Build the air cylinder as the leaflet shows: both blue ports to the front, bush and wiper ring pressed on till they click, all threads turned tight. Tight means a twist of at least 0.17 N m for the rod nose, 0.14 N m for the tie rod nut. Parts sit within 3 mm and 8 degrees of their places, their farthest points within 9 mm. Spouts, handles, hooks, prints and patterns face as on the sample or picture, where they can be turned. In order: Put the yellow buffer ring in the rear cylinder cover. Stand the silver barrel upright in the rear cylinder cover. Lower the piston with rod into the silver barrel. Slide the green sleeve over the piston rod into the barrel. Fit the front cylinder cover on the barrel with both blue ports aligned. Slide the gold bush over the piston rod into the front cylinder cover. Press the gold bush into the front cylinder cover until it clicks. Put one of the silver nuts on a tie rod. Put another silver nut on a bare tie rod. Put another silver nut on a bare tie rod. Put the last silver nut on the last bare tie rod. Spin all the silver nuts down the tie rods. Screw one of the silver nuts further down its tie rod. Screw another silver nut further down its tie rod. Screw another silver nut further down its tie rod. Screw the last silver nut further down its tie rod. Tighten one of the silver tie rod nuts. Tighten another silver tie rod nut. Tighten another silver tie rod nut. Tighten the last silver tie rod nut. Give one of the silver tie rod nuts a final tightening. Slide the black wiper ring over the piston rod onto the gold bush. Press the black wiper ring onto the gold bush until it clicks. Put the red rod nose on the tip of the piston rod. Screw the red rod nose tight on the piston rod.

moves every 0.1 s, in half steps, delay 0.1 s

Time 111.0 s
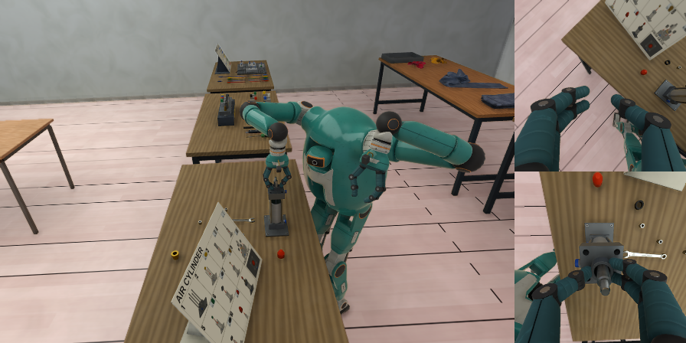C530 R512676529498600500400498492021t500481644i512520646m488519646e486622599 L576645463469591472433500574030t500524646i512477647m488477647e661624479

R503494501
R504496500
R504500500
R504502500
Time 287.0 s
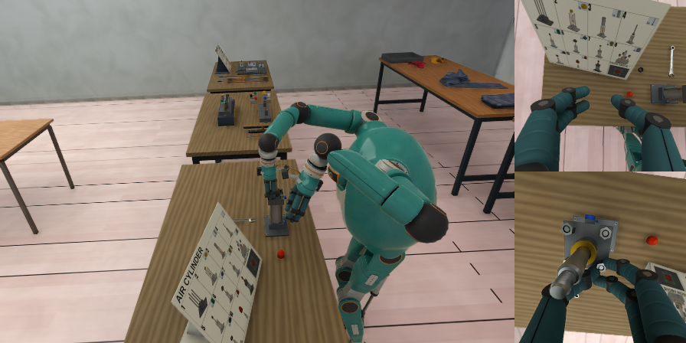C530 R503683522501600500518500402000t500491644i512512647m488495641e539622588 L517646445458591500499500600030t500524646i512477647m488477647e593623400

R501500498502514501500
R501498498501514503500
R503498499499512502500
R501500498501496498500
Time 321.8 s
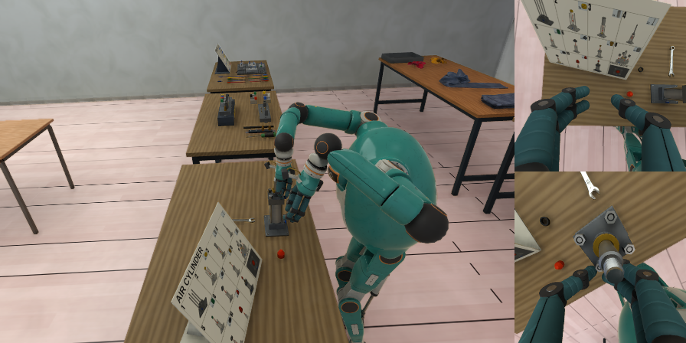C530 R518683522500600500549500587007t500487646i512513647m488509647e538625594 L517646445458591500499500600030t500524646i512477647m488477647e593623400

Rt500512495i500488495m500492496
Rt500524487i500479490m500484491
Rt500521489i500481492m500487493
Rt500517491m500493496
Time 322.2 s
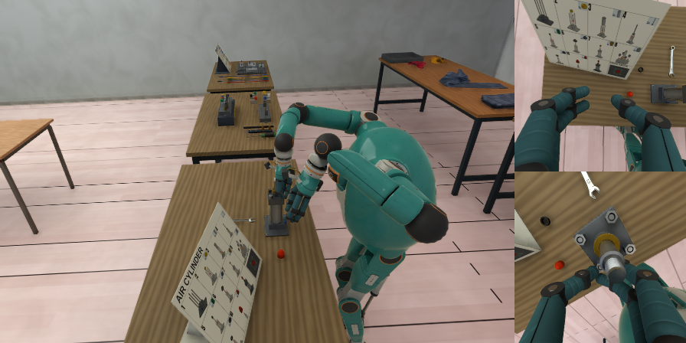C530 R518683522500600500549500587000t500490644i512512647m488498642e538625594 L517646444458591500499500600030t500524646i512477647m488477647e593623400

Rt500518490i500480491m500495497
R501500503500502500500t500519490i500479491m500494497
R500500500500514500500t500522488i500477489m500491495
R500500500499528502500t500525485i500474487m500489494
R500500500499534502500t500528482i500472485m500487492
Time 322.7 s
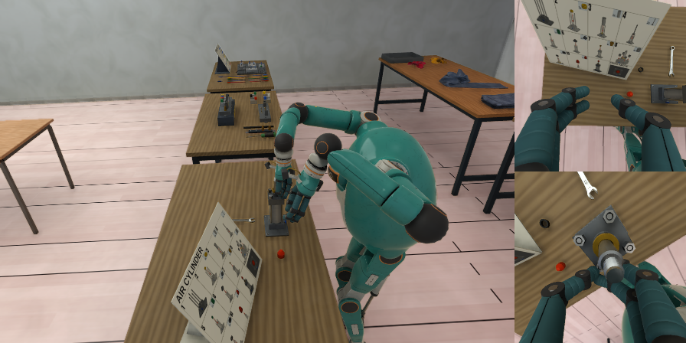C530 R518683521500600500555499584000t500491644i512512647m488497641e538624593 L517646444458591500499500600030t500524646i512477647m488477647e593623400

R499500502498536499500
R499500502498536499500i500471485
R499500502500536500500
R499498502500536500500
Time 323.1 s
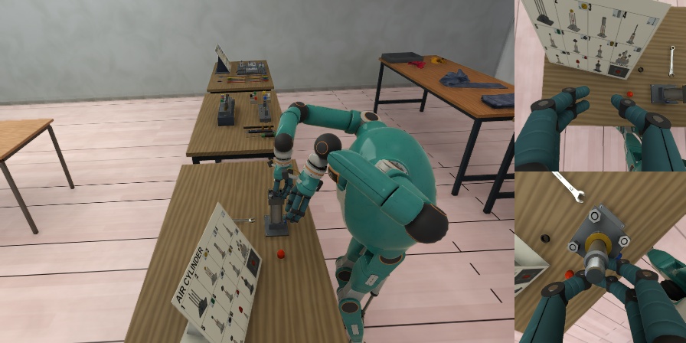C530 R517683521500600500575500566000t500491644i512512647m488495641e538624593 L517646444458591500499500600030t500524646i512477647m488477647e593623400

R499498502500534500500
R499500502499526502500
R499500502499518502500
R499498502500514500500
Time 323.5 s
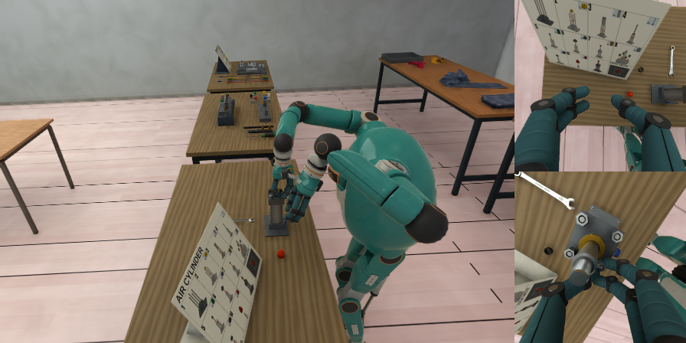C530 R517683521500600500587500549000t500491644i512512647m488495641e539623593 L517646444458591500499500600030t500524646i512477647m488477647e593623400

R499500502500514500500
R501500503500514500500
R501498503500512500500
R499500502500512500500
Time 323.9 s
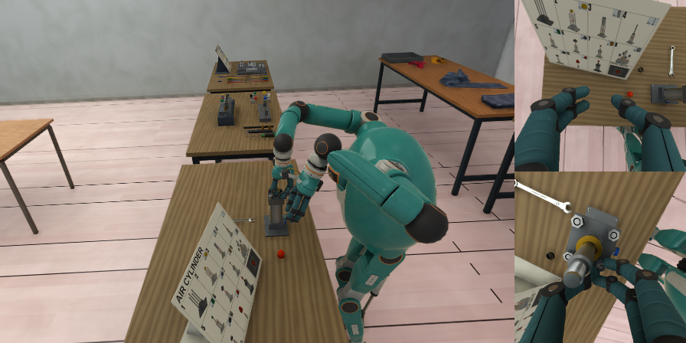C530 R517683521500600500592500540000t500491644i512512647m488495641e539622593 L517646444458591500499500600030t500524646i512477647m488477647e593623400

R501500503500514500500
R501498503500514500500
R501500503500512500500
R501500503499512502500
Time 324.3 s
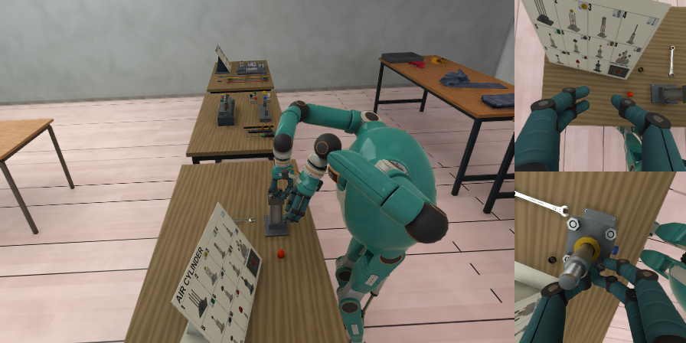C530 R517683521500600500595499533000t500491644i512512647m488495641e539622592 L517646444458591500499500600030t500524646i512477647m488477647e593623400

R502500501500498500500
hold
hold
hold
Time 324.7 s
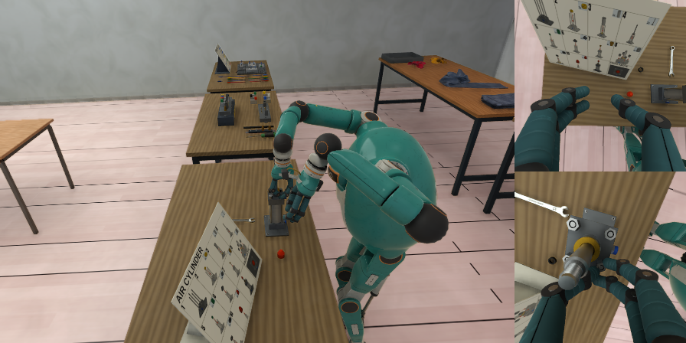C530 R517683521500600501594499533000t500491644i512512647m488495641e539622592 L517646445458591500499500600030t500524646i512477647m488477647e593623400

hold
R499500502500508500500
R499500502500516500500
Rt500527484i500470484
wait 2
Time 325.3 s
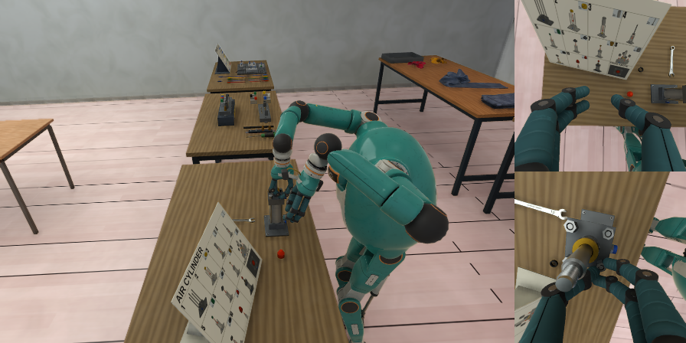C530 R517683521501600501596499527000t500491644i512512647m488495641e539622592 L517646444458591500499500600030t500524646i512477647m488477647e593623400

R500498500t500514493i500484493m500494497
Rt500500499i500499500m500499500
Rt500499500i500501500m500501500
R498498499t500498500i500502500m500503500
R498498499499502502500t500498500i500503500m500504500
R500496500t500494500i500506499m500514502
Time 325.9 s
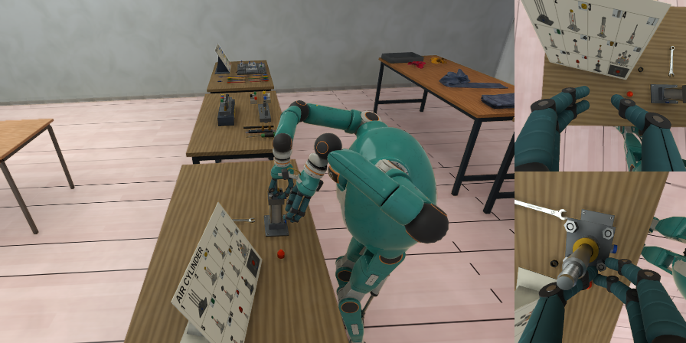C530 R516683521500600501597500526002t500487644i512516648m488498641e539622592 L517646445458591500499500600030t500524646i512477647m488477647e593623400

R500482500t500494501m500516504
R498466499500502500500t500495501i500503499m500516504
R496468501500506500500i500500499m500511503
R493480502500512500500i500499500
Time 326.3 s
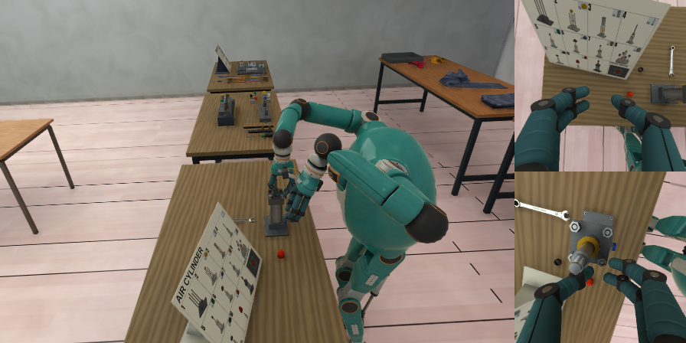C530 R516678521500600501597500525018t500482645i512520646m488513645e540620592 L517646445458591500499500600030t500524646i512477647m488477647e593623400

R491490501498518499500t500499500
R494496500500522500500
R494500500500524500500
R494500500500528500500m500501500
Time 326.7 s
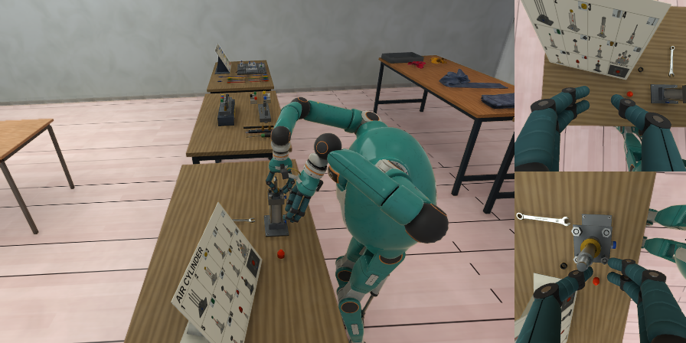C530 R515676521500600500599500511020t500481645i512519646m488517646e540618591 L517646445458591500499500600030t500524646i512477647m488477647e593623400

R489500501500536500500
R485500500500544500500
R483500501499550502500
R480500502499558502500
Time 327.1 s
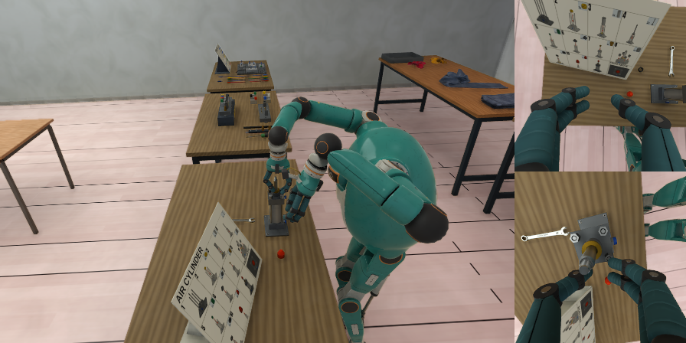C530 R512676521500600500597500476021t500481645i512519646m488518646e540617590 L517646445458591500499500600030t500524646i512477647m488477647e593623400

R479500502497562501500
R479502502497560501500
R483502501500552500500
R485500500500544500500
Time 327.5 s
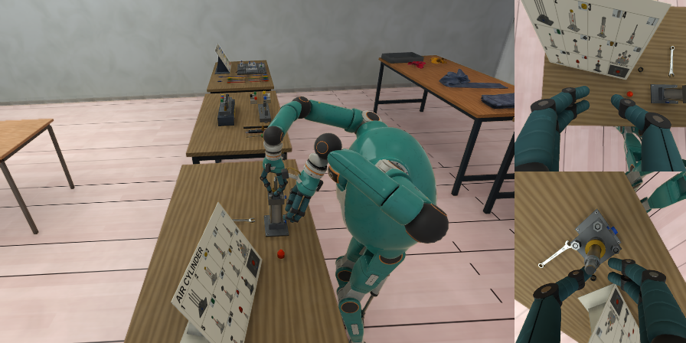C530 R508676522500600499580500440021t500481645i512519646m488518646e541617589 L517646445458591500499500600030t500524646i512477647m488477647e593623400

R489500501499538502500
R493502502499532502500
R493502502500528500500
R494504500500526500500
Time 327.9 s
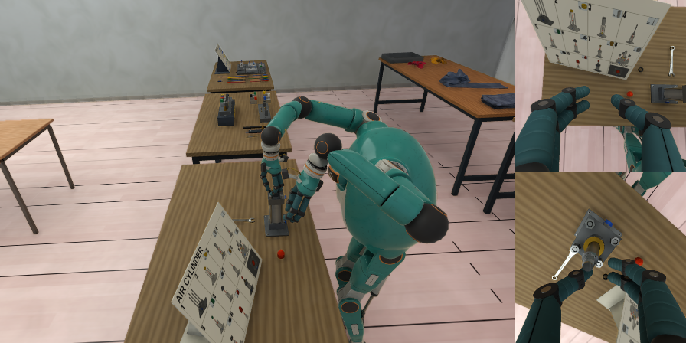C530 R505676522500600499561500421021t500481645i512519646m488518646e541616588 L517646445458591500499500600030t500524646i512477647m488477647e593623400

R494510500500520500500
R489516501500514500500
R492526499500508500500
R496532499
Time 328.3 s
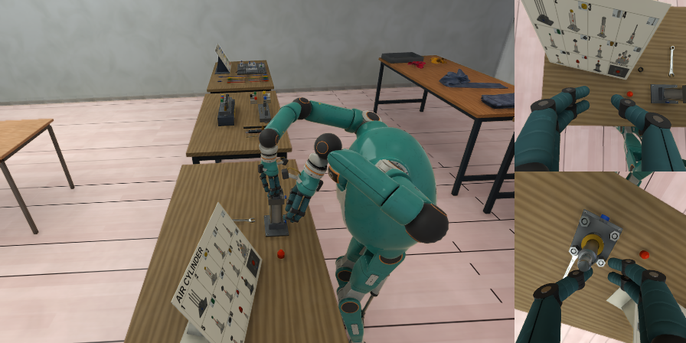C530 R503679522500600500549500413021t500481645i512519646m488518646e541617587 L517646445458591500499500600030t500524646i512477647m488477647e593623400

R500524500
hold
hold
hold
Rt500504500i500495500m500496500
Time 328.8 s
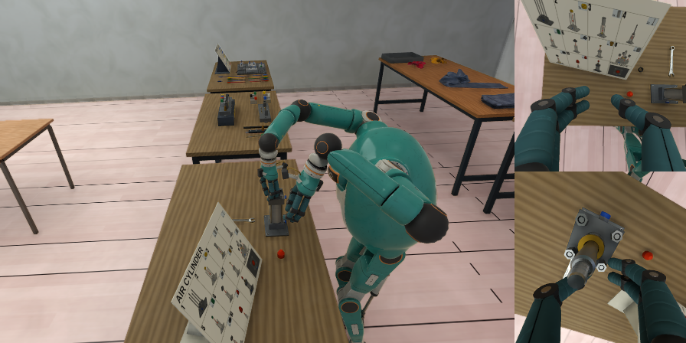C530 R503683522500600500549500413021t500481645i512519646m488518646e540619587 L517646445458591500499500600030t500524646i512477647m488477647e593623400

R503500499
Rt500504500i500495500
Rt500504500i500495500m500496500
Rt500504500i500495500m500496500
Rt500504500i500495500
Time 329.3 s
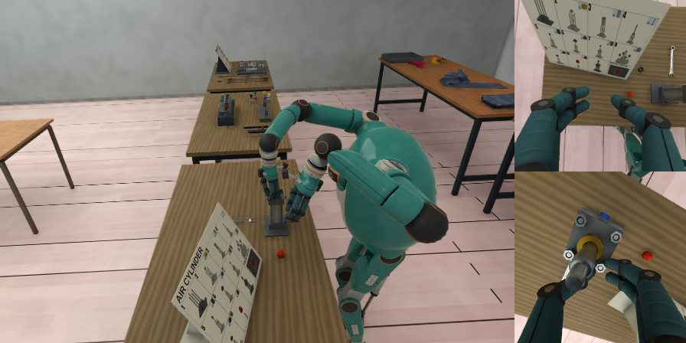C530 R504683522500600500549500413012t500485645i512514647m488514646e540619587 L517646445458591500499500600030t500524646i512477647m488477647e593623400

Rt500499500i500500499m500496500
Rt500499500i500500499m500496500
Rm500496501
Rm500496500
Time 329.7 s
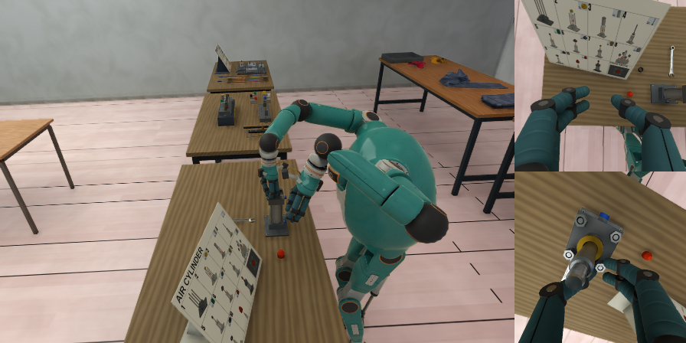C530 R504683522500600500549500413008t500486646i512513647m488510646e540619587 L517646445458591500499500600030t500524646i512477647m488477647e593623400

Rm500495500
Rt500512495i500491497m500493496
Rt500519491i500485494m500488493
R500500500500502500500t500515493i500488495m500492495
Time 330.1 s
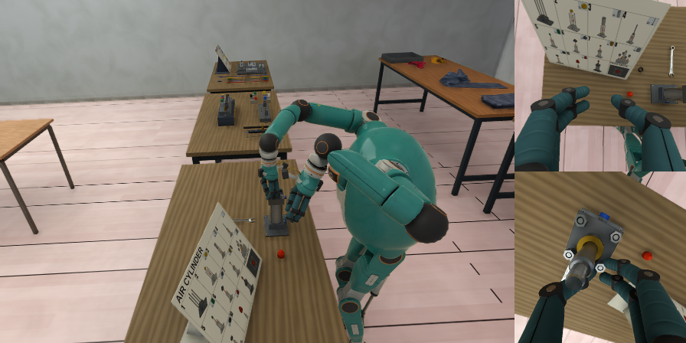C530 R504683522500600500549500413004t500487645i512512646m488504646e540619587 L517646445458591500499500600030t500524646i512477647m488477647e593623400

R500500500500514500500i500487495m500495498
R500498500500526500500t500513494i500486494
R500498500500532500500t500514493i500485494m500496498
R500500500499534502500t500515493m500495498
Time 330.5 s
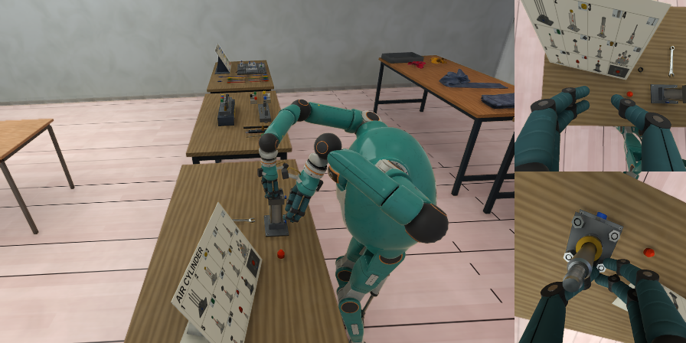C530 R504683522500600500540500408000t500490644i512512646m488499643e540619587 L517646445458591500499500600030t500524646i512477647m488477647e593623400

R502500501499536502500t500518491i500482492m500493496
R502498501500534500500t500521489i500480491m500491495
R500500500500526500500t500524486i500477489m500489494
R500500500500516500500t500527484i500474487m500488493
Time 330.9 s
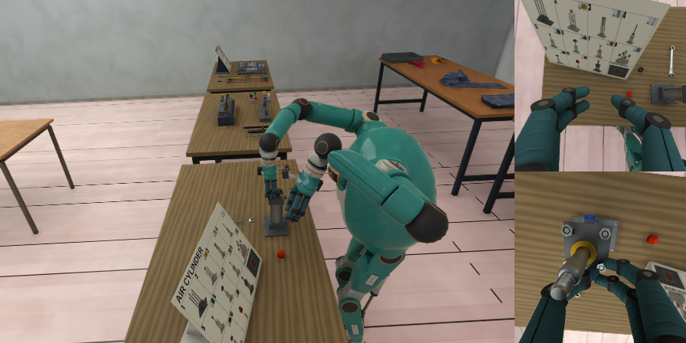C530 R504683522500600500515500401000t500490644i512512646m488497642e540618587 L517645445458591500499500600030t500524646i512477647m488477647e593623400

R501500498500512500500t500528482i500473486m500487492
R499500497500512500500t500529482i500472485
R499500497500512500500t500528482
R497500497499512502500
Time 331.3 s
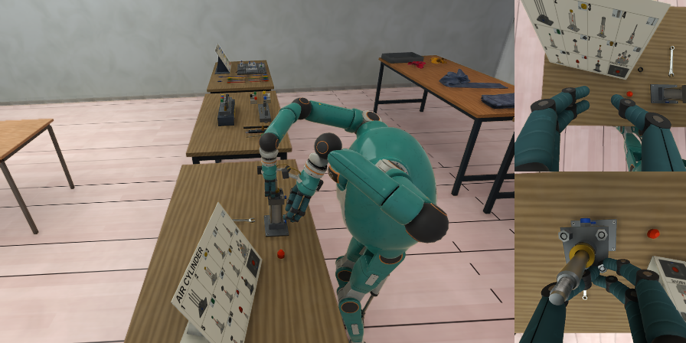C530 R504683523500600500504500400000t500491644i512512646m488495641e541617587 L517645445458591500499500600030t500524646i512477647m488477647e593623400

R497500497499512502500
R493500496499512502500
R493500496500512500500
R492500498499512502500
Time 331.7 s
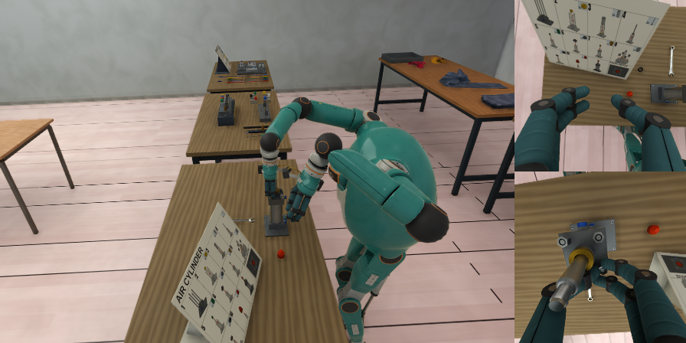C530 R505683523500600500495500400000t500491643i512509646m488495641e541617588 L517645445458591500499500600030t500524646i512477647m488477647e593623400

R492500498499512502500t500528482i500476487
R498500499500500500500
hold
hold
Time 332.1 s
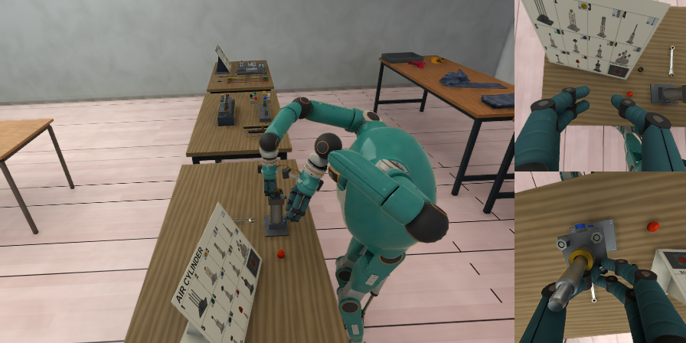C530 R505683523501600500491500400000t500493643i512509646m488495641e541616588 L517645445458591500499500600030t500524646i512477647m488477647e593623400

hold
R497502497
hold
R499500497t500521487i500481490m500493495
R499498497t500505497i500495497m500508502
Rt500490502i500507500m500520505
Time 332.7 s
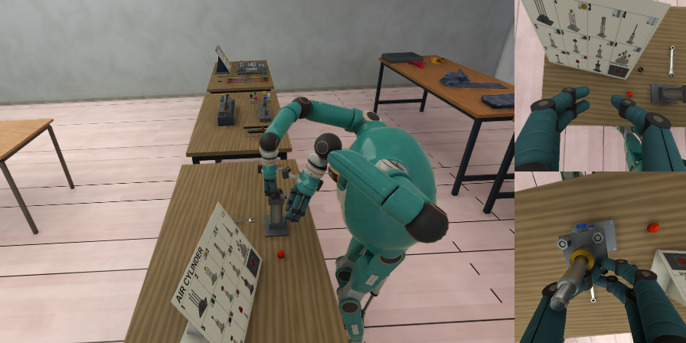C530 R505683523501600500491501400000t500493643i512509646m488496641e541616588 L517646445458591500499500600030t500524646i512477647m488477647e593623400

Rt500487503i500509501m500521505
Rt500486503i500510501m500520505
Rt500489502m500515503
Rt500490502i500502500m500505501
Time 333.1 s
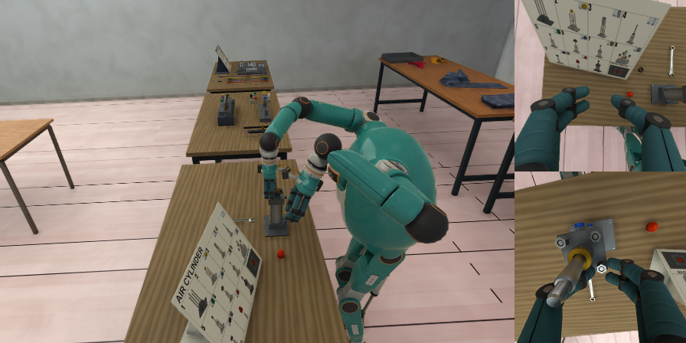C530 R504682523501600500491500400018t500483645i512519647m488517646e541616587 L517646444458591500499500600030t500524646i512477647m488477647e593623400

Rm500501500
Ri500499500m500499500
Rt500498500i500499500
Rt500500499m500499500
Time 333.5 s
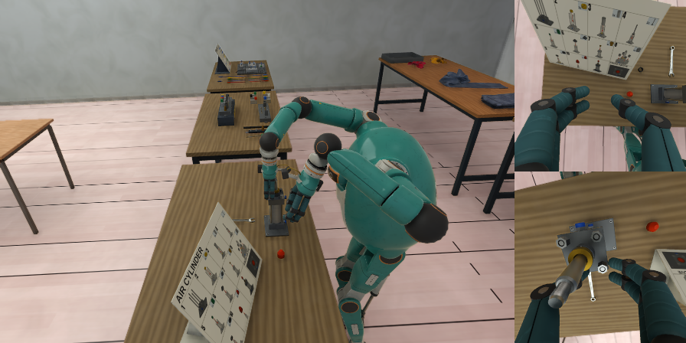C530 R504682523500600500491500400027t500475646i512519647m488519647e541616588 L517646445458591500499500600030t500524646i512477647m488477647e593623400

Rt500501500
R502500501500498500500t500502500
R499502497500472500500t500503500
R494504492500442500500t500503500
R494504492500426500500t500503500
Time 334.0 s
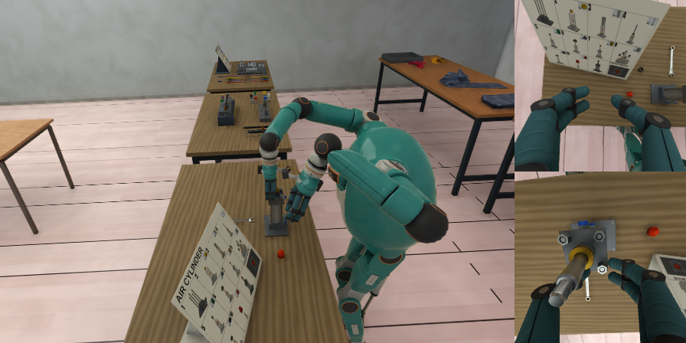C530 R504683522500600500506500400025t500477646i512519647m488519647e541617588 L517645445458591500499500600030t500524646i512477647m488477647e593623400

R498502493501424498500
R501500496501448498500
R500500500500478500500
hold
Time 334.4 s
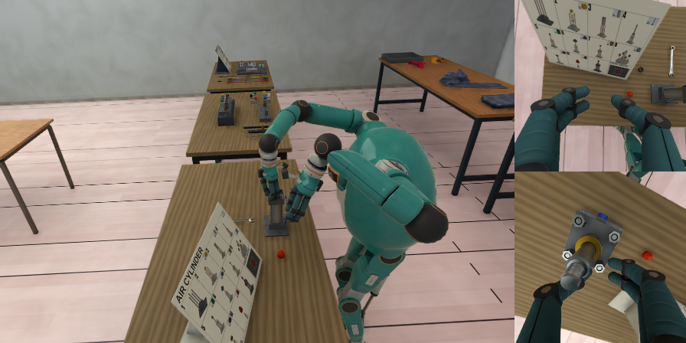C530 R504683521501600500549500413022t500480646i512519647m488519647e540619586 L517646445458591500499500600030t500524646i512477647m488477647e593623400

R500500500
Rt500504500i500497500m500497500
R500500500t500506500i500495500m500495500
R497498501t500506500i500495500m500495500
Rt500506500i500495500m500495500
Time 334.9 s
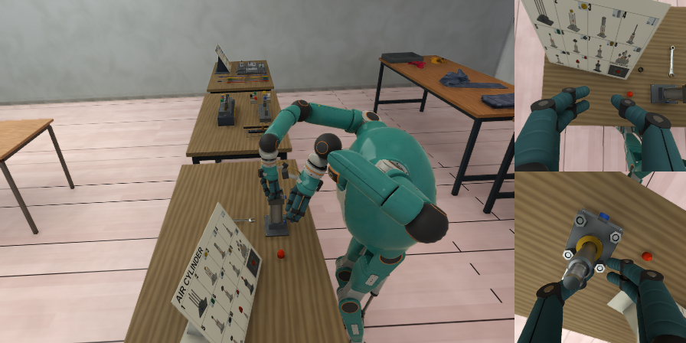C530 R504683521500600500549500413015t500484646i512516647m488516647e540619587 L517646445458591500499500600030t500524646i512477647m488477647e593623400

R500502500t500506500i500495500m500495500
Rt500506500i500494500m500495500
Rt500501500i500499500m500495500
Rt500500499i500500499m500495500
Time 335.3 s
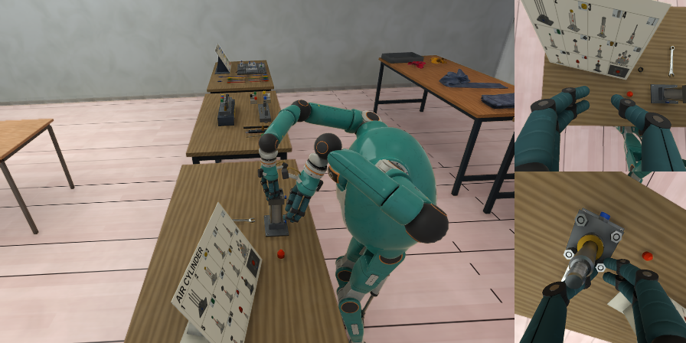C530 R504683522500600500549500413006t500488647i512513648m488510647e540619587 L517646445458591500499500600030t500524646i512477647m488477647e593623400

Rm500495500
Rt500513495i500490497m500493497
Rt500525487i500480492m500485492
Rt500534478i500472486m500479486
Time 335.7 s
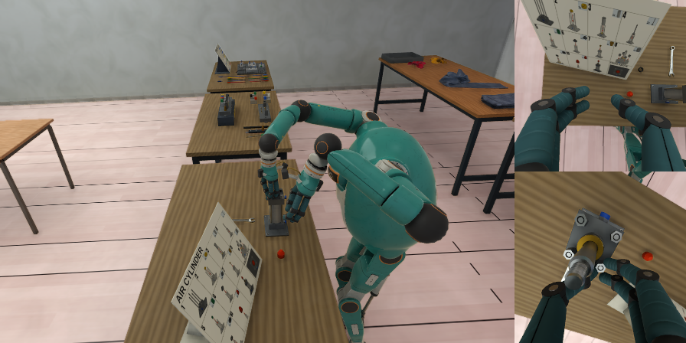C530 R503683522500600500549500413001t500490646i512512647m488503645e540619587 L517646445458591500499500600030t500524646i512477647m488477647e593623400

Ri500471485
Rt500531480m500487492
R503498497500502500500t500530480i500470484
R503498497500512500500
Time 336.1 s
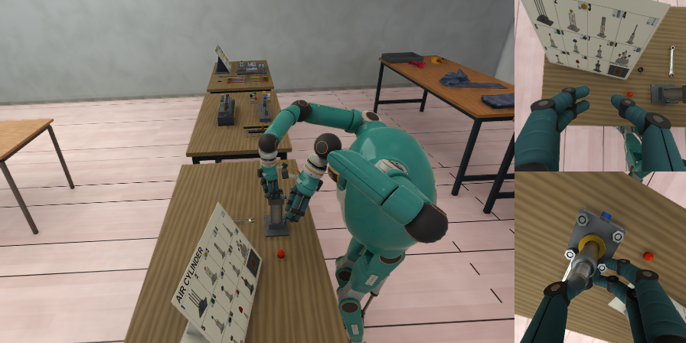C530 R503683522500600500549500413000t500492645i512513647m488496641e540620587 L517646445458591500499500600030t500524646i512477647m488477647e593623400

R503498499499526502500
R503498499499532502500
R503498499500534500500
R503498499500536500500
